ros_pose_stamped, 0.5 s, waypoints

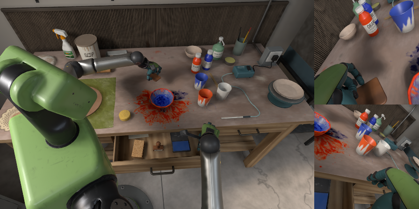R 537 -93 259, 8 11 -99, 83 54 13, 96, tips 15 -12 123, 21 106 124, 4 106 125, -13 107 122, -28 104 102. L 597 404 242, 2 -6 -100, -97 -23 -1, 30, tips 16 -17 108, 16 -78 108, 6 -45 65, -10 -42 58, -21 -41 53. Camera 109 -327 1036, 36 52 -77, 82 -57 1
right_pose: {position: {x: 0.5372, y: -0.0934, z: 0.2591}, orientation: {x: 0.477, y: 0.876, z: 0.067, w: 0.012}}
right_gripper: {position: 0.0960}
right_thumb: {thumb_x: 0.0149, thumb_y: -0.0120, thumb_z: 0.1231}
right_index: {index_x: 0.0211, index_y: 0.1057, index_z: 0.1242}
right_middle: {middle_x: 0.0040, middle_y: 0.1063, middle_z: 0.1253}
right_ring: {ring_x: -0.0125, ring_y: 0.1067, ring_z: 0.1216}
right_little: {little_x: -0.0281, little_y: 0.1044, little_z: 0.1022}
left_pose: {position: {x: 0.5967, y: 0.4039, z: 0.2422}, orientation: {x: 0.783, y: -0.622, z: 0.028, w: 0.015}}
left_gripper: {position: 0.0297}
left_thumb: {thumb_x: 0.0161, thumb_y: -0.0169, thumb_z: 0.1078}
left_index: {index_x: 0.0163, index_y: -0.0783, index_z: 0.1079}
left_middle: {middle_x: 0.0062, middle_y: -0.0449, middle_z: 0.0652}
left_ring: {ring_x: -0.0101, ring_y: -0.0418, ring_z: 0.0581}
left_little: {little_x: -0.0213, little_y: -0.0412, little_z: 0.0527}

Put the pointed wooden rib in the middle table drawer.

right_pose: {position: {x: 0.4856, y: -0.1635, z: 0.1999}, orientation: {x: 0.368, y: 0.919, z: 0.138, w: 0.023}}
left_pose: {position: {x: 0.5561, y: 0.2971, z: 0.2807}, orientation: {x: 0.737, y: -0.675, z: 0.023, w: 0.014}}
left_gripper: {position: 0.0141}
left_thumb: {thumb_x: 0.0161, thumb_y: -0.0329, thumb_z: 0.1029}
left_index: {index_x: 0.0182, index_y: -0.0613, index_z: 0.1019}
left_middle: {middle_x: 0.0062, middle_y: -0.0450, middle_z: 0.0646}
left_ring: {ring_x: -0.0103, ring_y: -0.0428, ring_z: 0.0569}
left_little: {little_x: -0.0213, little_y: -0.0412, little_z: 0.0516}
